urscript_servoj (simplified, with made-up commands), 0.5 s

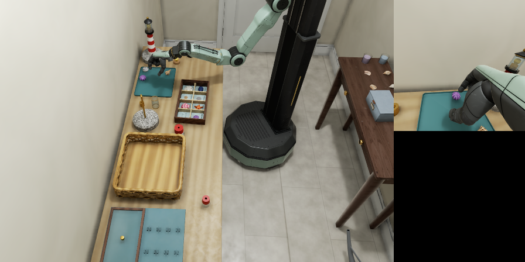R joints 5 25 93 -25 -72 54, 772 -128 137, 39 4 -92, 54 -82 19, 32, tips 19 21 149, 19 92 150, 8 52 90, -13 48 80. Torso joints 633. Base. Camera 1041 1440 1522, -20 -59 -79, -94 33 0
servoj([0.0926, 0.4303, 1.6221, -0.4334, -1.2517, 0.9377])
rq_move(185)
set_thumb([0.019, 0.021, 0.149])
set_index([0.019, 0.092, 0.150])
set_middle([0.008, 0.052, 0.090])
set_ring([-0.013, 0.048, 0.080])
set_torso([0.633])
set_base([0.000, 0.000, 0.0000])

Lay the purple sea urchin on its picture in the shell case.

servoj([0.1401, 0.5928, 1.3056, -0.5263, -1.2809, 1.3097])
rq_move(183)
set_thumb([0.019, 0.020, 0.149])
set_base([0.000, 0.000, -0.0002])
